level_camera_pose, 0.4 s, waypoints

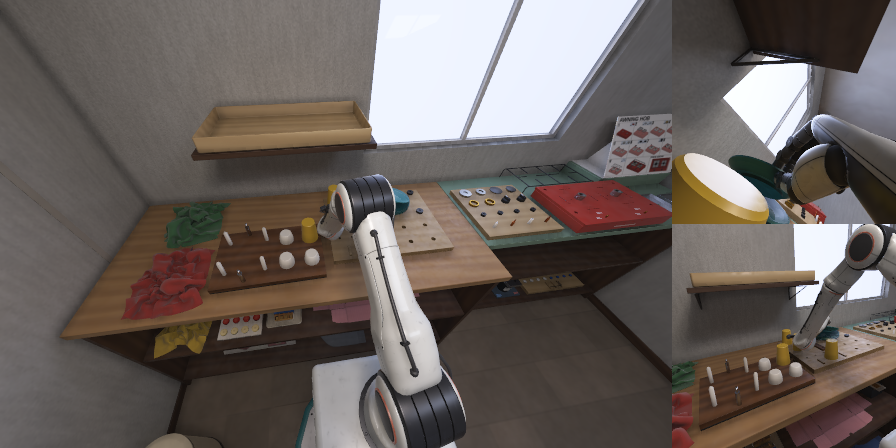R 185 608 791, 66 49 57, 37 -87 32, 0, tips 21 60 175, 34 78 179, 9 79 178, -15 61 79, -31 60 72. Base. Head -8 45. Camera 1590, 0 70 71, 100 0 0
R546652448566549557537413532000t500500500i500500500m500500500r500500500l500500500 B500500500 E500500

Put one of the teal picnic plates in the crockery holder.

R542644446568540561531409526000t503525490i496482493m498484491r500501500l501500500
